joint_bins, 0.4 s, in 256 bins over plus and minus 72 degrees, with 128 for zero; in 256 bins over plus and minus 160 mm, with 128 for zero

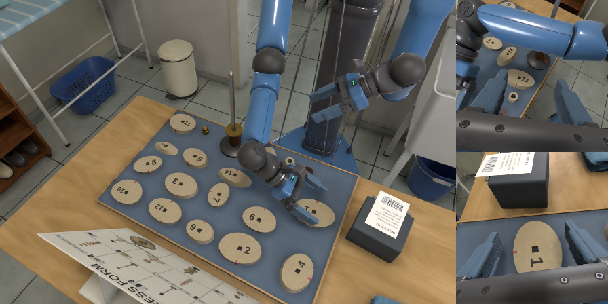R joints -17 39 49 56 -79 95, 611 134 65, -8 83 -56, 100 9 0, 91. L joints -1 -1 139 50 -100 143, 430 43 226, 35 -76 -54, -91 -42 0, 68. Torso joints 653. Base. Camera 1074 161 821, -53 -33 -78, -48 88 -5

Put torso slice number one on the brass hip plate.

128 132 108 131 136 115 247 128 128 128 128 128 128 184 128 128 128 128
